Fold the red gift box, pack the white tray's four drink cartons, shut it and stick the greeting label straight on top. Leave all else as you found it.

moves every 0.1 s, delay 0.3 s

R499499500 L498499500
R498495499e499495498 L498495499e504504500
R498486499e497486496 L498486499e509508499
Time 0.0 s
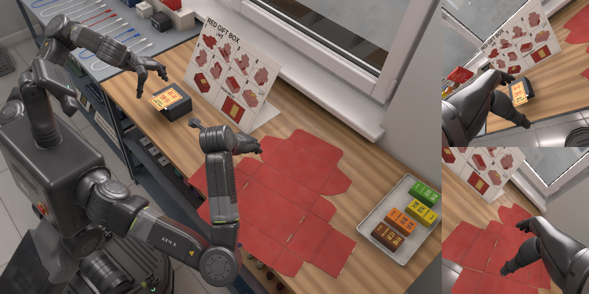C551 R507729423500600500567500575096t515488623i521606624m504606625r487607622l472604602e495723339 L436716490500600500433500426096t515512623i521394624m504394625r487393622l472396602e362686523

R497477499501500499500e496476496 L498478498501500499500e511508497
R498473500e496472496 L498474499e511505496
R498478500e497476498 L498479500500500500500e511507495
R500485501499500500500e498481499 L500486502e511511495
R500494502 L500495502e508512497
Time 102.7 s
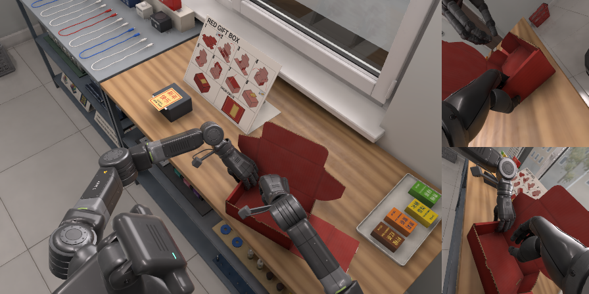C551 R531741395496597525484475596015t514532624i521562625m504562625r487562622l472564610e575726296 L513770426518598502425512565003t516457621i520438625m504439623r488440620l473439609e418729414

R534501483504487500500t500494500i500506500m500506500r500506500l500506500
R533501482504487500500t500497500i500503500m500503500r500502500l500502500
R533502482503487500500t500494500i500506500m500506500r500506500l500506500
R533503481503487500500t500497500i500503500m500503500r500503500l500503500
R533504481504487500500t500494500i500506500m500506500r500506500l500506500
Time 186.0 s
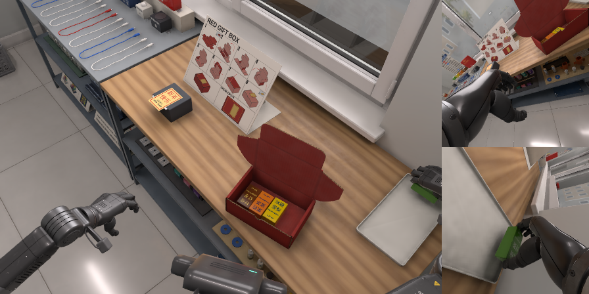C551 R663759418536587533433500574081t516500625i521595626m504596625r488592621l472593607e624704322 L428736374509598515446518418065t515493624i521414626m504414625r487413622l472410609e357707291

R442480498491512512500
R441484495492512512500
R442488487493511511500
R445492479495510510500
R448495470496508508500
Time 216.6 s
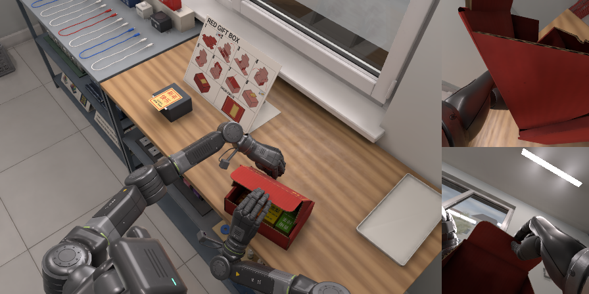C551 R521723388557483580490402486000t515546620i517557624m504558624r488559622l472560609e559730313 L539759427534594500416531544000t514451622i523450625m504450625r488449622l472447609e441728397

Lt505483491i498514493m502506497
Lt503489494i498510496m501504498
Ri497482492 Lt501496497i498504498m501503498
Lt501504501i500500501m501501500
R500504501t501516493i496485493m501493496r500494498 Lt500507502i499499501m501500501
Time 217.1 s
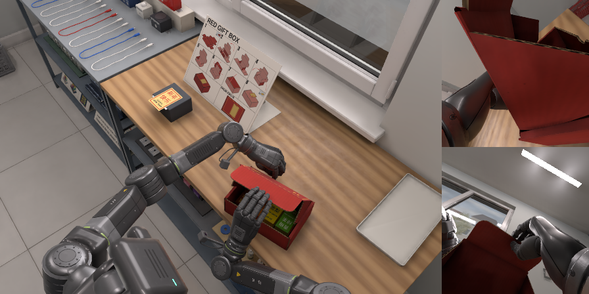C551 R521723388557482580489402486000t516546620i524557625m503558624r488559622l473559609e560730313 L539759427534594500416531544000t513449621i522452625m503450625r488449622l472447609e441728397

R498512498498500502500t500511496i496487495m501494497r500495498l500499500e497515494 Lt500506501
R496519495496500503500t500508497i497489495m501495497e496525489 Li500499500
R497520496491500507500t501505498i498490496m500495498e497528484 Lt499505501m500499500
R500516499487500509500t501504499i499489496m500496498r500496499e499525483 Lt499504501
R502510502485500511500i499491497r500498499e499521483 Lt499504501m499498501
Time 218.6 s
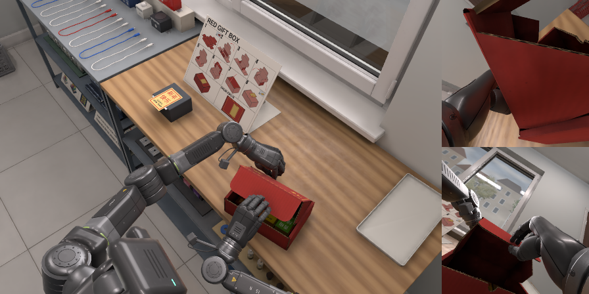C551 R520734387553539575523408531008t516534625i521556624m504558624r487556621l473558609e558744304 L538759427534594500416531544000t512458621i524450626m503449626r488449622l472447609e441728397

R508511510485500510500i500497499 Lt501490495i500506498m502506497
R505508506491500506500i500499500 Lt502499499i505501500m503506497
Rt500502500i500498500m500499500 Lt501507502i504496502m503504498
Rt500503499 Lt498509502i501496501
Rt501505498i500497499m500498499
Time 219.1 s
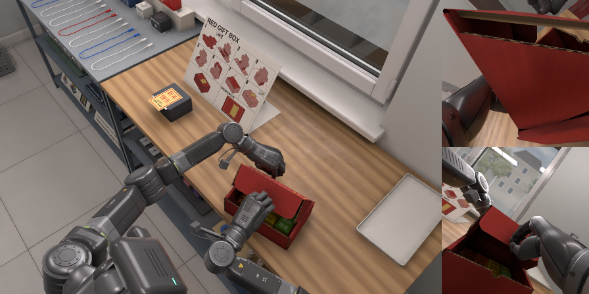C551 R523739390544565562538424553000t516542622i521555624m504558625r487555621l473558609e558743306 L539759427534594500416531544000t511449618i521454624m501446627r488449622l472447609e441728397

Rt501506498i500496498m500498499r500499500
Rt501506498i500495498m500498499
Rt501507498
Rt500501500i500498500m500500501 Li501496501m500502499
Rt500496501i500500501m500502501l499500500 Li500496501
Rt499497502i500499501m500499501r500497500l499496500 L499498499t500502501
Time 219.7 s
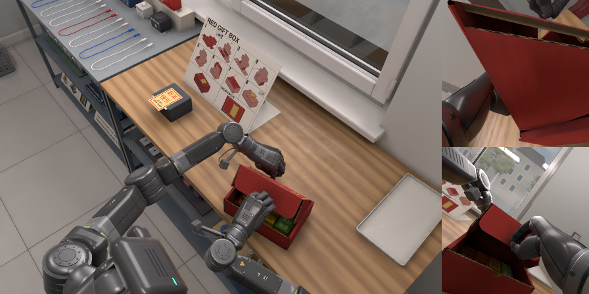C551 R523740390543567561539425554000t516545622i521555624m504555624r487554621l473558609e558743306 L539759427534594500416531544000t510456619i523454624m503449626r488449622l472447609e441728397

Rt500499502i500497501m500497501l500495500 L498488500
Ri500496500 L498478500501499500500i501497501
Rt500502500m500495500 L498479500t500501501
Rt501510497i499493498m500498499l500499500
Rt503523490i499487495m500495497 Li500497501
Rt502516494i499490496m500498498 Lm501502499
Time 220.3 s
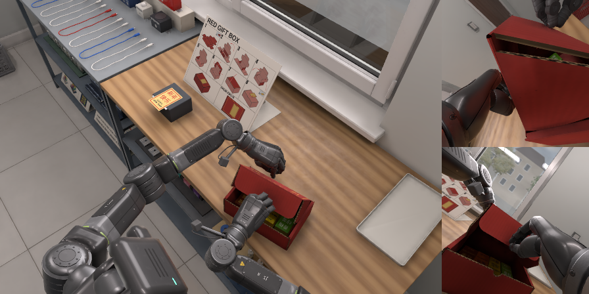C551 R523740390543567561539425554000t515541625i521552626m504553625r487551621l473553609e558743306 L538755427534594500416531544000t510457619i522454624m503449626r488449622l472447609e440727398

Rt501505498i499495498m500499500 L498494499502499503500
R501499500t501502500i499497499m500501501 L495486498506498509500
Rt501502499i500497499 L492481495510497514500i500499500
R502499500t501503499 L492482492512497516500
L491484488511498514500
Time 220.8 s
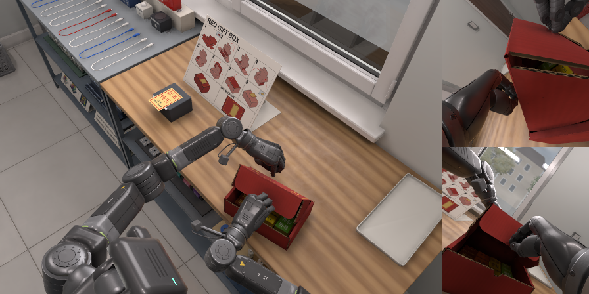C551 R523740390543567561539426554000t514543624i521552626m504552625r487551621l472553609e558743306 L537752427530595503414525544000t510456619i522452625m504449626r488449622l472447609e439724399

L489481484508499511500
L486477481504499507500
L485474480
R499505498499500500500i500498499 L486482481
R496514495497500502500t501503498 L488493482
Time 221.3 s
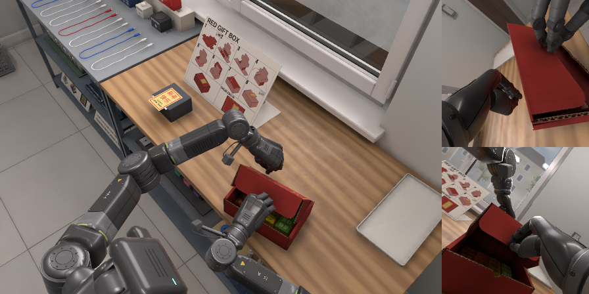C551 R523740391543567561539425554000t514543624i522551626m504552625r487551621l472553609e558743306 L532744423510598518410502543000t510457619i522454624m504449626r488449622l472447609e438717401

R495522493496500503500 L489504483
R494524493494500504500m500499500 L489509483
R495524493493500505500e497508496 L488511482e484507502
R495523493491500507500 L486513481
R494514489493500506500m500501500 L488512483
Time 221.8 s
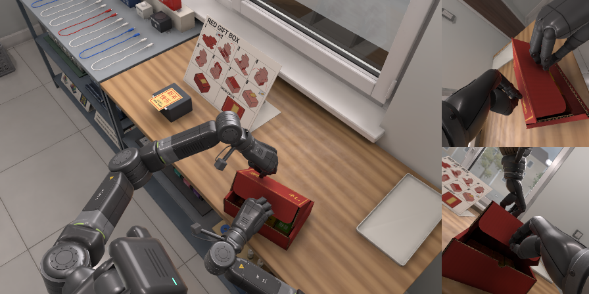C551 R522745389541570558541429557000t514542623i522550625m504552625r487551621l472553609e557745304 L526740415509598519409500542000t510457619i521454624m504449626r488449622l472447609e431716403

R493498481
R501484476499499501500t500502500i500499500m500503501r500501501l500501500 L494507490m500501499
R515477477t500496500i500504500m500505500r500505501l500505500e519489485 L490509484
R528476480499498500500t500490500i500509500m500508500r500508500l500507500e527484477 L486515479
R533476481500498500500t500489500i500510500m500509500r500508499l500510500e530482472 L486519480t500501501
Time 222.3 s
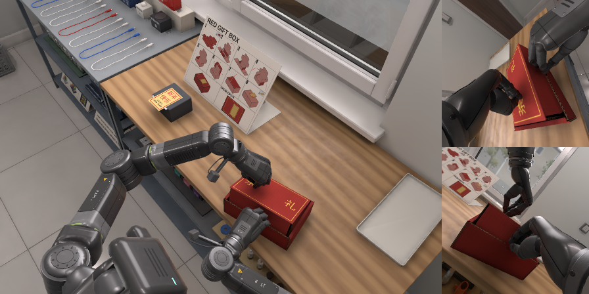C551 R519752383536578551546438564000t514542623i522551626m504552625r487551621l472553609e556749302 L522744409509598519409500542000t510457620i521455624m504449626r488449622l472447609e424719404

R534478480500498500500t500495501i499506501m500504501r500504500l500505500e529483467 L490521486m500502499
R534480481500498500500t500496501i499504500m500503500r500504500l500505500e527482465 L494521491
R534481481500498500500t501496501i499504500m500504500r500506500l500505500 L497516495
R533484481500498500500r500505500
R533486480500498500500t501497500i500503500m500504500r500504500l500504500 L500494499
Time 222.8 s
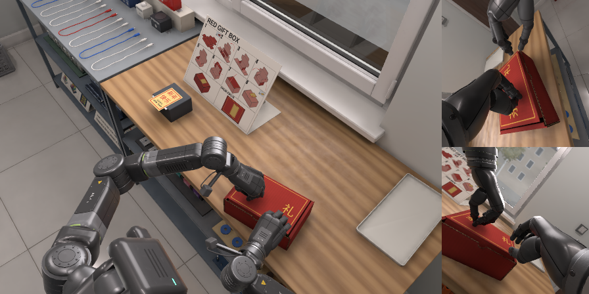C551 R533741374534579551544438565013t514532624i522561626m504560625r487560621l472562609e567742292 L517752402509598519409500542000t510457620i521455624m503449626r488449622l472447609e418724404

R533488480500498500500t500497500i500503500m500504500r500503500l500503500 L500479501t500501500i501496502
R533488480500498500500t500496500i500504500m500504500r500504500l500504500e517476450 L496468504499497498500t500502500i502492502m500501499l500499500
R532489480500498500500t500496500i500504500m500504500r500504500l500504500 L486469508497490495500t499507501i502491502m500496499r499495500l500495500
R533489480500498500500t500496500i500504500m500503500r500504500l500504500 L476477511495485493500t499513502i501489502m499492500r500492500l501493500
R532490480500497500500t500496500i500504500m500504500r500504500l500504500 L471481513494482492500t499513502i499488502m500492501r500492500l500492500
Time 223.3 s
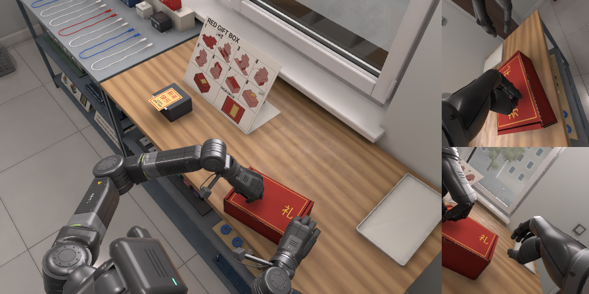C551 R550734364532579553541438567025t515527624i521567626m504567625r487567621l472570609e579732268 L516749402509598518409501542000t510457620i522451625m503449626r488449622l472447609e417723404

R532490480t500496500i500504500m500504500r500504500l500503500 L470482513494482491500t501507501i499493500m501494500r500493500l500493500
R532491480500498500500t500495500i500504500m500505500r500504500l500504500 L470483513494482491500t502502501i499497499r500496500
R532493480500498500500r500503500 L470484514495482491500t503503502i499497499m501495500r500495500l500495500
R532494480500498500500t500495500i500504500m500504500r500504500l500505500 L470486514496482491500t502502501m500496500
R532495479500498500500i500504500m500503500r500504500 L469487514498482491500t502504501i499495500m500495500r500495500l500495500
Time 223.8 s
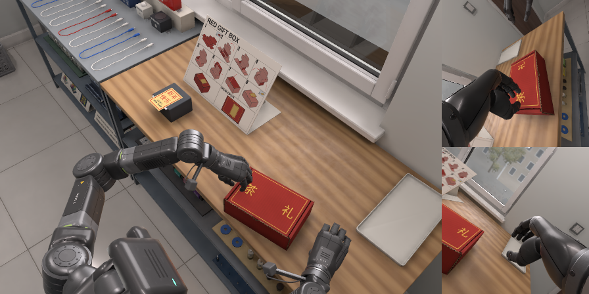C551 R565730356530579554539438569036t515521624i521573626m504573625r487573621l472575609e581722248 L506740406517598514403515518016t510470622i522438627m504440626r488439621l472437609e404723404

R532496479500498500500t500495500i500505500m500505500r500505500l500505500 L469489514499482491500
R526497483501498500500 L469490514500482491500t502505501i500495500m500495500r500495500l500495500
R514498490 L470491514500482490500
L470492514501482490500t501504501i500495500m500495500r500495500l500495500
L470492514501482490500t501503500i500497499m500496500
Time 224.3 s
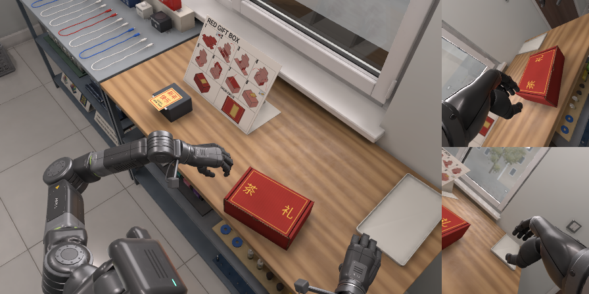C551 R580728347528579554536439570049t515515624i521579626m504579625r487580621l472582609e578710228 L492734413527595516405529488026t513474623i521433626m504434625r488433622l472431609e385722400

L470493514501482490500t501504500i500496499m500496500r500496500l500496500e464487481
L470494514502482489500i500497500m500496500r500497500l500496500
L471495514502482489500t500504500i500496500m500496500r500496500l500496500
L472496513503482489500t500504500i500496500m500496500r500496500l500496500
L473497514503482489500t500505500i500496500m500496500r500496500l500496500
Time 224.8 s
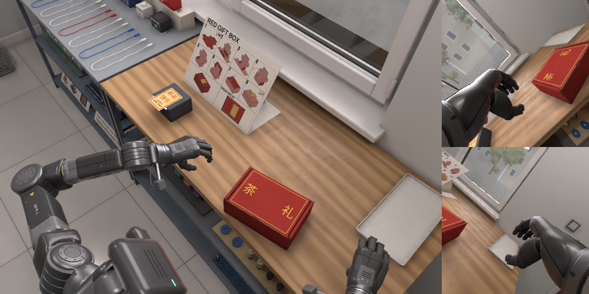C551 R582728345528579555536438570052t515514624i521580626m504581625r487581621l472583609e576707224 L478730420537589527419545462038t515480624i521427625m504427625r488426622l472424609e367719391

L473498514503482489500t500504500i500496500m500496500r500496500l500496500
L479499511502486492500
L488499506
L497499502501498499500
hold
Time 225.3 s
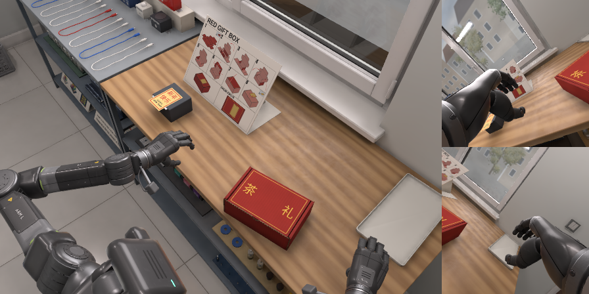C551 R582728345528578555536438570052t515514624i521580626m504581625r487581621l472583609e576707224 L464728428542580544444561443051t514486624i521420625m504420625r487420622l472418609e352711381

hold
L500500500
hold
R501500500
R501500501
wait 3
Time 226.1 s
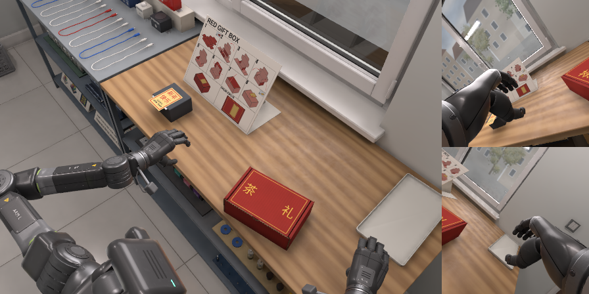C551 R582728345528578555536438570052t515514624i521580626m504581625r487581621l472583609e576707224 L463728428542579545446562443051t514486624i521420625m504420625r487419622l472417609e352710380

B501504500
B502515499
B504530499
B506544498
B507552498
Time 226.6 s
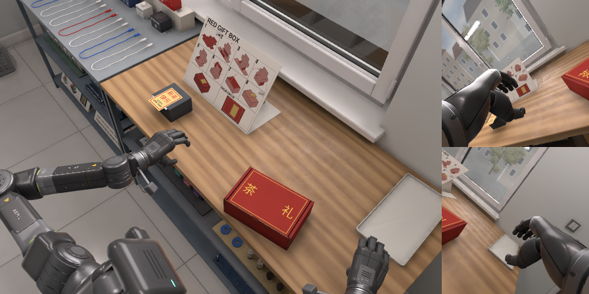C551 R582728346528578555536438570052t515514624i521580626m504581625r487581621l472583609e576707224 L463728428542579545446562443051t514486624i521420625m504420625r487419622l472417609e351710380

B508554497
B507548498
L504498497500500500500 B505536498
B503520499
hold
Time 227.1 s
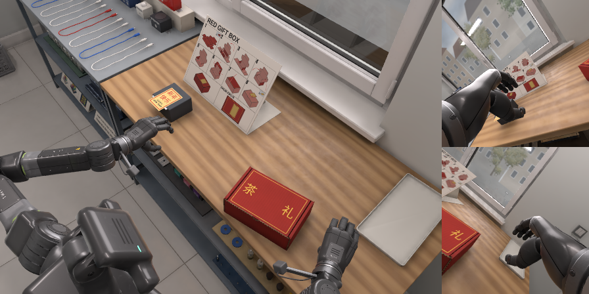C551 R564728362529578555536438570052t515514624i521580626m504581625r487581621l472583609e556707242 L445729446542579545446562443051t514486624i521420625m504420625r487419622l472417609e332710400

hold
hold
hold
hold
hold
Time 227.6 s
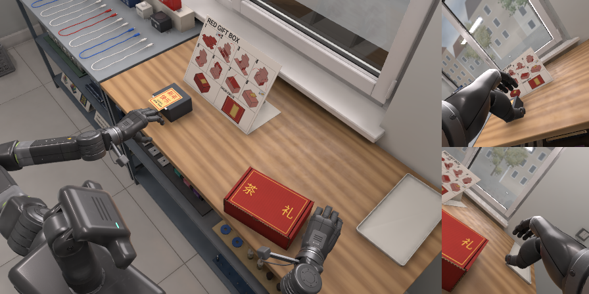C551 R560729366529579555537438569052t515514624i521580626m504581625r487581621l472583609e552707245 L442728450542579545445562443051t514486624i521420625m504420625r487419622l472417609e329711404

hold
L500499499
hold
hold
hold
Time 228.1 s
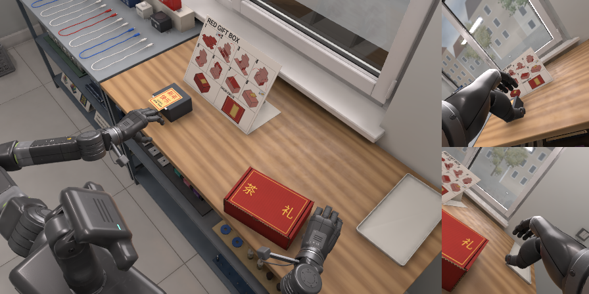C551 R559728367529579555536438570052t515514624i521580626m504581625r487581621l472583609e552707245 L441728451542579545446562443051t514486624i521420625m504420625r487419622l472417609e329710404

L491504518500501500500
L483509535501502499500i500501500m500501500r500501500l500501500
L477513547501503499500
L477513547501503499500t500499500
L477513547501503499500
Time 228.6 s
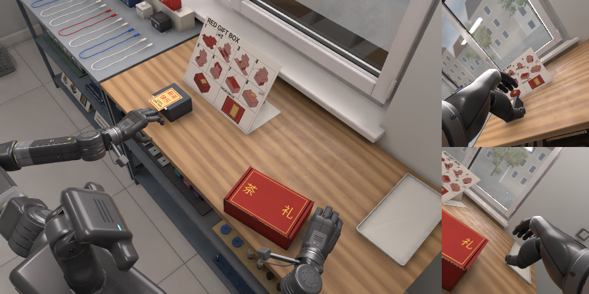C551 R559728366529578555537438569052t515514624i521580626m504581625r487581621l472583609e552707245 L439729454542579545445562443051t515486624i521420625m504420625r487419622l472417609e327708402

L477512546501503499500r500501500l500501500
L481510539i500501500m500501500
L485507531500502499500
L489506525
L489505523501501499500t500499500
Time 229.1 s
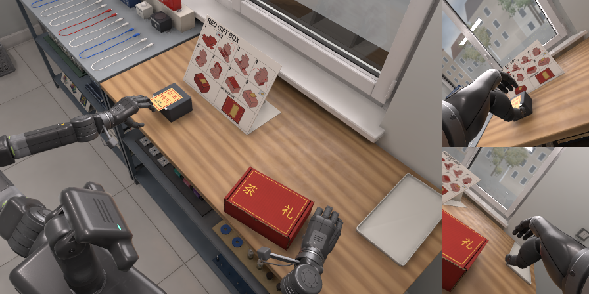C551 R559728367529579555536438570052t515514624i521580626m504581625r487581621l472583609e552707245 L428736476546578543443563447050t515486624i521421625m504421625r488420622l472419609e327706401

L492504518501501500500
L493503514501501500500
L495502511
L494502511
L495502511500501500500
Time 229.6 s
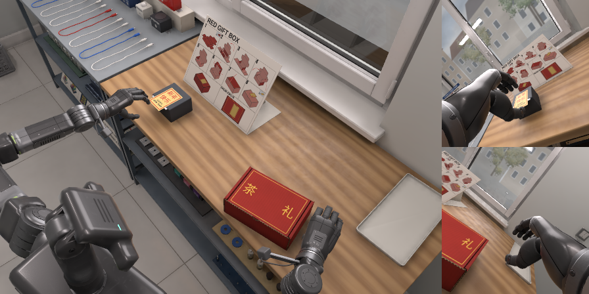C551 R559728367529579555536438570052t515514624i521580626m504581625r487581621l472583609e552707245 L423739487548577543443564449048t515485624i521421625m504421625r488421622l472419609e328707403

L495502510e503504503
L495502510
L495501511501501499500
L494503512r500501500
L488506524501502499500i500501500m500501500
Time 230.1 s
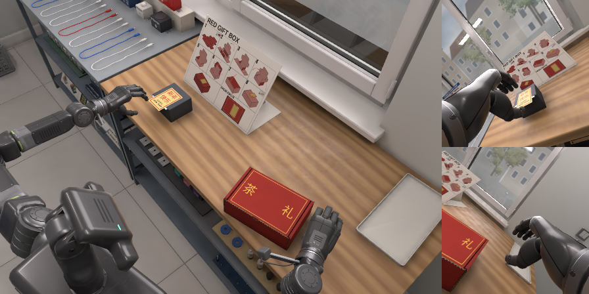C551 R559728367529579555536438570052t515514624i521580626m504581625r487581621l472583609e552707245 L421740491548577542443564449048t515485624i521421625m504421625r488421622l472419609e330708404

L483508533
L486508527500502499500
hold
L499499502
L500498499
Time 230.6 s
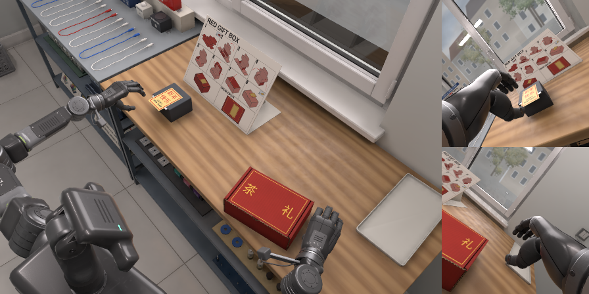C551 R559728366529578555536438569052t515514624i521580626m504581625r487581621l472583609e552708245 L416742500550576542442565451048t515485624i521422625m504422625r488422622l472419609e333717407

hold
L503503498503500497500t500497500i500502500m500501500r500501500l500502500
L505510497507501492500t501493500i500504500m500502500
L507517496511500488500t500499500i500501500m500501500r500502500l500502500
L505520497512500485500t500495500i500503500m500503500
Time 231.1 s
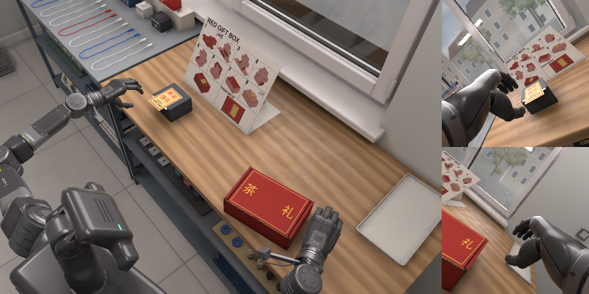C551 R559728367529579555536438570052t515514624i521580626m504581625r487581621l472583609e552708245 L414743504551575542442566452047t515485624i521422625m504422625r488422622l472419609e335720407

L506521499512499485500t500499500r500502500l501503500e535573480
L508522502512499486500t500497500m500501500r500503500e547569482
L512522505509499489500t500493499i500505499m500502499r500505500l500505500e551554489
L515519508506500493500t500501500i500501500m500501500l500503500e546534498
L517513511t500497500i500503500m500502500r500505500l500505500e537515505
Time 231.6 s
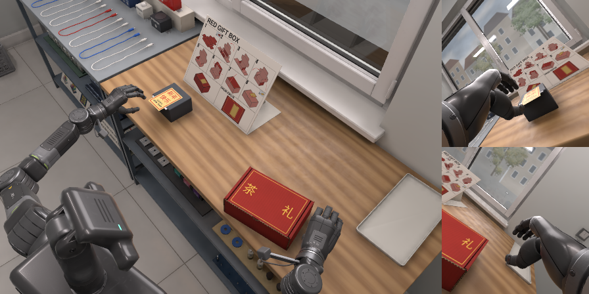C551 R559728367529579555536438570052t515514624i521580626m504581625r487581621l472583609e552707245 L418750503563558552456582463038t515479624i521426625m504425625r488424622l472422609e342743402

L518509513501500499500t500501500i500501500r500502500l500502500e529504510
L517506513t500497500i500505500m500505500r500504500l500505500
L516505512t500497500m500505500r500503500l500503500
L512502510m500505500
Lt500499500m500501500
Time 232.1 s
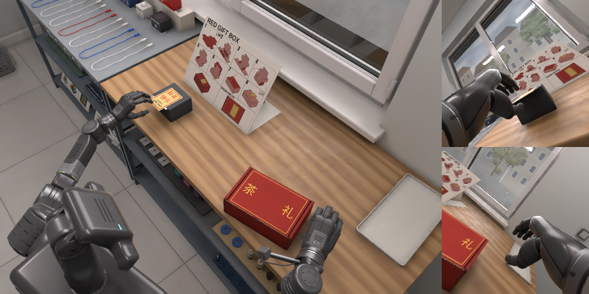C551 R559728367529579555536438570052t515514624i521580626m504581625r487581621l472583609e552707245 L424758508568545557465589471032t515476624i521430625m504428625r488430622l473428609e362758401

Lt500494499i500503499m500501499
Lt500501500i499500500m500501500
Lt500497500i500502500r500505500l500506500
Lt500501501i500500501r500502500l500502500
Lt500497500i500504500m500505500r500505500l500505500
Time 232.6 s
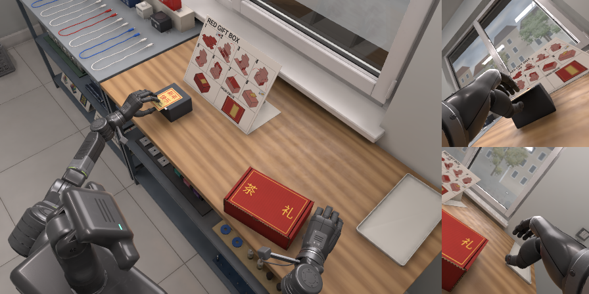C551 R560728367528579555537438570052t515514624i521580626m504581625r487581621l472583609e552707245 L429759512568545557465589471024t515472624i521435625m504433625r488433622l472431609e369757405

Lt500497500i500505500r500505500l500505500
Lt500496500i500505500m500505500r500505500
Li500505500m500505500r500505500l500505500
Lt500497500i500505500m500505500r500505500l500505500
Lt500496500i500505500m500505500r500505500l500505500
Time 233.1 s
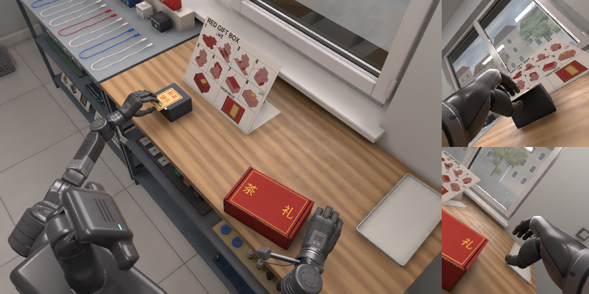C551 R559728367529579555537438570052t515514624i521580626m504581625r487581621l472583609e552707245 L429759512568545557465589471017t515470624i521438625m504437625r488439622l472437609e369757405

Li500505500m500505500r500505500l500505500
Lt499496500i500506500m500505500r500504500
Lt499496500i500501499m500505500
Lt500496500i500500499m500500499
Lt500494500m500499499
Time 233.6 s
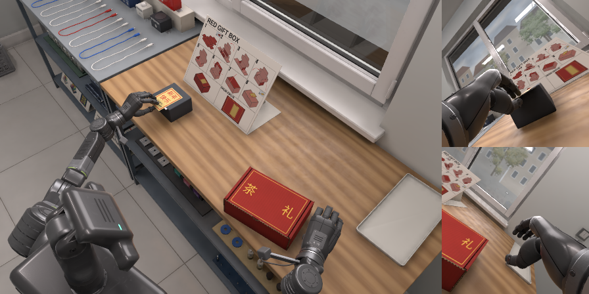C551 R559728367529579555537438570052t515514624i521580626m504581625r487581621l472583609e552707245 L429759511568545557465589471004t516464624i521445626m504445626r488447622l472446609e369757405

Lt500496499i500505499m500503499r500502499l501504500
L500495500t501492497i500509498m500506499
L501488500t501487495i499511497m500507498r501504498
L498479498t501486495
L494472495t501486495i499509497m501505498l500501500
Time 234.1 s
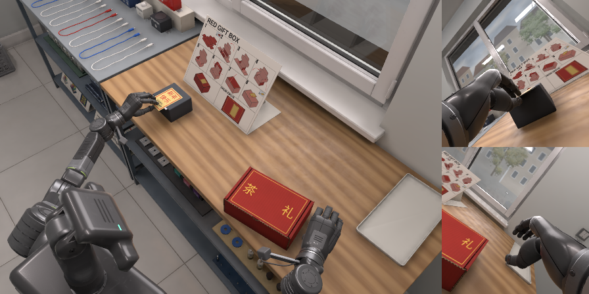C551 R559728367529579555536438570052t515514624i521580626m504581625r487581621l472583609e552707245 L429759511568545557465589471001t515462625i521446626m504446626r487448622l472449609e368757405

L488463491t502486495r499500500
L482456486m501505498r500499500e462484496
L485455481e458481493
L493461475500499500500
L509472467
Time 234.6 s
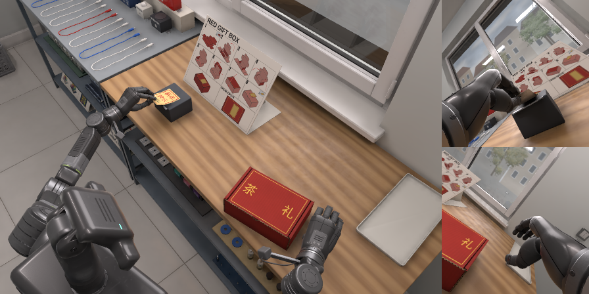C551 R559728367528579555537438570052t515514624i521580626m504581625r487581621l472583609e552707245 L427747510568546557465589471000t515460624i521449626m504449626r488451621l473451609e359753404

L525483460500498500500
R502501502498498500500t501503500i500499500r500498500l500498500 L537493455500498499500
R504503507494493499500t501508500i500496500m500498500 L541496454500497499500
R506504511491489499500t500504500i500495500m500495500r500495500l500496500 L542497454500497500500e487481504
R506504513490488499500t500502500l500496500 L542497455500497500500e493479510
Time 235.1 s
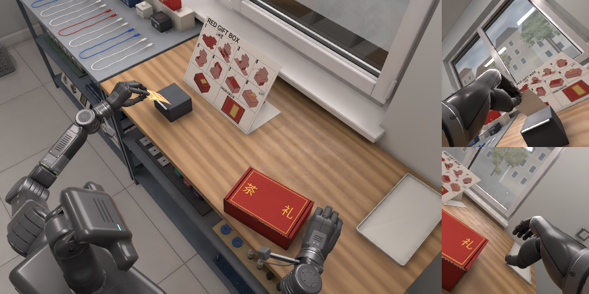C551 R559728367528579555536438570052t515514624i521580626m504581625r487581621l472583609e552707245 L429733495567546559465589470000t515460624i521449626m504449626r488450621l473451609e343747399

R506505514490487499500t500502500i500496500m500495500r500495500l500496500 L542499456500498500500
R506505514490487499500t500502500m501500500l500496500 L541499456500498500500
R506505515490487499500t500507499i500495499m500499500r500495500l500495500 L541499457500497500500
R505505515490487499500t500503500m500495500 L542499456500497500500
R504506515489487499500t500504500i500495500m499495500r500495500l501495500 L543499456500497500500e535523508
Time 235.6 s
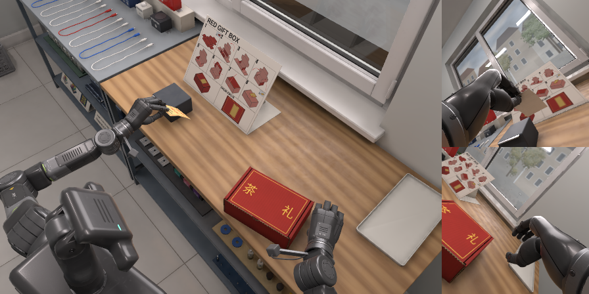C551 R562731372521586547522449583040t515519624i521574626m504575625r487574621l472577609e555709252 L449733474564545562467589469000t515460624i521449626m504449626r488450621l473451609e341740403

R504506515489487499500t500503500m500495500 L543498456500497500500
R504505516489487499500t500504500i500496500m500495500r500495500l500495500 L543499456500497500500
R504506516490486499500t500504500i500497500m500495500r500497500 L543498456500497500500
R503506517490486499500i500495500m500495500r500495500l500495500 L544499457
R502507517490486498500t500504500m500495500r500497500 L544498457500498500500
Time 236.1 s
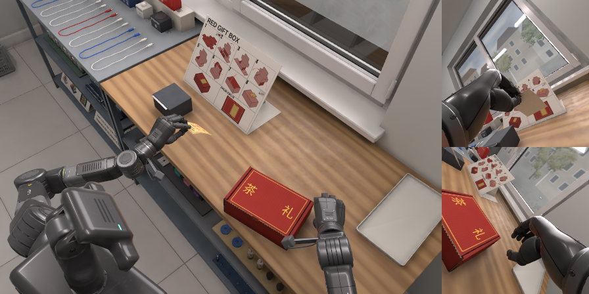C551 R564734378514592536504463593029t515525624i521568626m504570625r487568621l473570609e558711261 L468733456561546565469589467000t515460624i521449626m504449626r488450621l473451609e353746407

R502506517489487498500t499504500i500494500m500495500r500495500l500494500 L543499457500497500500
R501506517489487498500i500494500m500495500r500495500l500494500 L543498456500497500500
R501507517490487499500t500504500i500494500m500495500r500495500l500494500 L543498457500497500500e562521479
R500508517490487499500t500504500i500494500m500495500r500495500l500494500 L543499457500497500500
R500508517490488499500t500504500i500494500m500495500r500495500l500494500 L543499458500497500500
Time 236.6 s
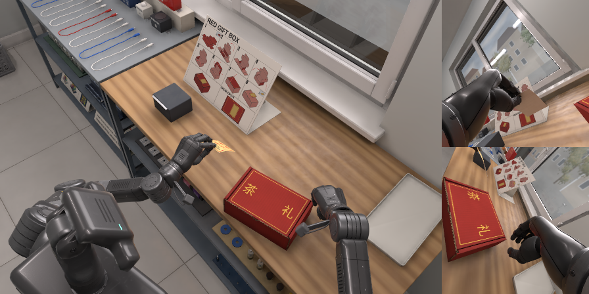C551 R565738386509597522482479596016t515531624i521562626m504562625r487562621l472564609e560713277 L489733436558546567470589465000t515460624i521449626m504449626r488450621l473451609e379759406

R499507518490488498500t500504500i500494500m500495500r500495500l500495500 L544499457
R498506514492490498500t500504500m500495500r500495500 L544498458500498500500
R498503508t500505500m500496500 L544499458500497500500
Rt500505500 L544499458500497499500e554489475
R499498499500500500500 L545499457500497499500e553477486
